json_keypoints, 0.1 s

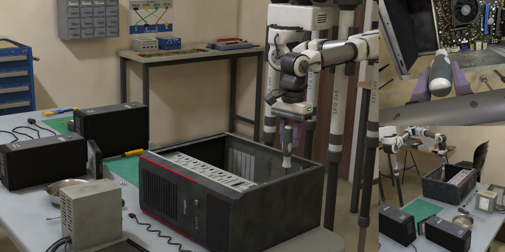R 591 307 239, 2 0 -100, 6 -100 0, 31. Base. Camera 1837 1256 731, -64 -71 -28, -75 67 1
{"arm": {"points": [588.1, 306.5, 359.2, 589.6, 332.1, 239.2, 592.5, 281.2, 239.2]}, "base": [0.0, 0.0, 0.000]}

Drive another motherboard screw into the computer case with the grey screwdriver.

{"arm": {"points": [589.7, 302.0, 360.2, 580.2, 320.8, 240.2, 603.9, 286.6, 240.2]}, "base": [0.0, -0.1, 0.000]}
